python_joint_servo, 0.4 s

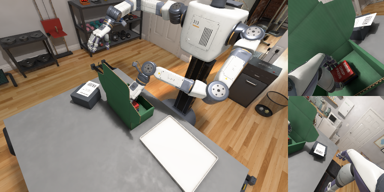R joints 63 86 -64 112 69 -40 24, 553 -402 212, 26 5 -97, 95 17 26, 96, tips 15 -12 123, 21 106 124, 4 106 125, -13 107 122, -28 104 102. L joints 61 9 -73 84 26 -80 63, 610 -55 65, 2 0 -100, -99 10 -2, 53, tips 15 -10 125, 21 -79 126, 4 -78 126, -13 -77 122, -28 -73 109. Torso joints 705. Base. Camera 930 329 655, -51 -45 -73, -72 69 8
right.servo_j([1.091, 1.509, -1.110, 1.959, 1.211, -0.699, 0.426])
right.gripper.move(0.096)
right.move_thumb(0.015, -0.012, 0.123)
right.move_index(0.021, 0.106, 0.124)
right.move_middle(0.004, 0.106, 0.125)
right.move_ring(-0.013, 0.107, 0.122)
right.move_little(-0.028, 0.104, 0.102)
left.servo_j([1.067, 0.158, -1.276, 1.459, 0.456, -1.389, 1.104])
left.gripper.move(0.053)
left.move_thumb(0.015, -0.010, 0.125)
left.move_index(0.021, -0.079, 0.126)
left.move_middle(0.004, -0.078, 0.126)
left.move_ring(-0.013, -0.077, 0.122)
left.move_little(-0.028, -0.073, 0.109)
torso.move(0.705)
base.move(0.000, 0.000, 0.000)

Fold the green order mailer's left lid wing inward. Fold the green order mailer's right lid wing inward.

right.servo_j([1.092, 1.507, -1.109, 1.959, 1.211, -0.702, 0.425])
left.servo_j([1.149, 0.160, -1.241, 1.507, 0.530, -1.477, 1.090])
left.gripper.move(0.072)
left.move_thumb(0.015, -0.004, 0.125)
left.move_index(0.021, -0.090, 0.125)
left.move_middle(0.004, -0.089, 0.125)
left.move_ring(-0.013, -0.090, 0.121)
left.move_little(-0.028, -0.092, 0.108)
